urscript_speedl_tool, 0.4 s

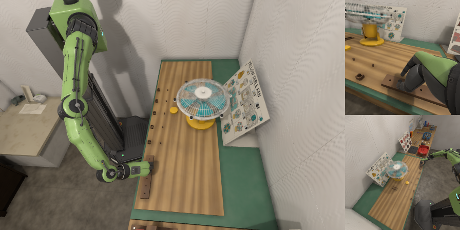R -182 836 341, 12 88 47, 99 -10 -6, 11, tips 15 29 124, 15 65 126, 6 44 74, -10 40 66. Base. Camera 887, -5 79 61, 100 7 0

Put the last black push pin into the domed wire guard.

speedl(in_tool([0.005, 0.003, -0.003, 0.15, -0.32, -0.52]), a=5)
rq_move(226)
set_thumb([0.000, 0.000, 0.000])
set_index([0.000, 0.000, 0.000])
set_middle([0.000, 0.000, 0.000])
set_ring([0.000, 0.000, 0.000])
set_base([0.000, 0.000, 0.000])
